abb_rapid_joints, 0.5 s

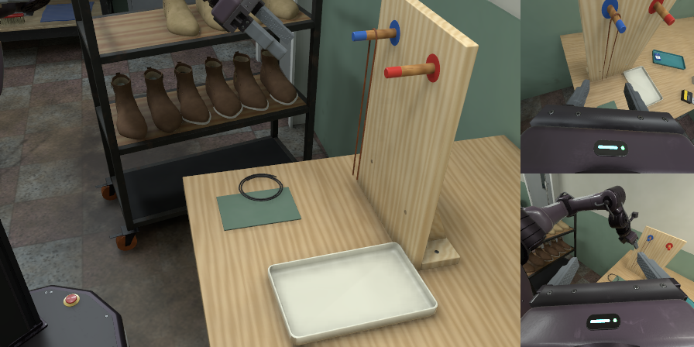R joints 58 32 -23 141 -63 1 -95, 315 77 1292, 10 98 -18, 95 -4 31, 110. L joints 128 82 -103 121 -84 -28 -28, 522 425 1171, 70 33 -63, 47 -88 6, 64. Torso joints 739. Camera 1033 -236 1528, -52 61 -60, 76 64 0
T_ROB_R: MoveAbsJ [58.2,31.9,-23.3,140.6,-62.6,0.9,-94.9], vmax, fine, tool0;
T_ROB_R: g_MoveTo 110.0;
T_ROB_L: MoveAbsJ [128.3,82.1,-103.1,121.0,-84.0,-28.0,-27.5], vmax, fine, tool0;
T_ROB_L: g_MoveTo 64.2;
Set_torso [738.9];

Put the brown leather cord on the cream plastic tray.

T_ROB_R: MoveAbsJ [58.0,32.1,-23.2,140.5,-62.6,1.1,-95.2], vmax, fine, tool0;
T_ROB_L: MoveAbsJ [128.4,70.8,-110.5,112.4,-83.8,-30.8,-18.4], vmax, fine, tool0;
